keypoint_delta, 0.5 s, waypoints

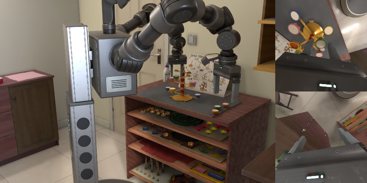R 328 348 1092, 0 100 0, -30 0 95, 110. L 233 437 1795, 1 99 14, -100 1 0, 47. Base. Camera 619, 0 29 96, 100 2 0

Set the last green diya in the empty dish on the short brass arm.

R500500500 L563507459501503454499503474 B500500500
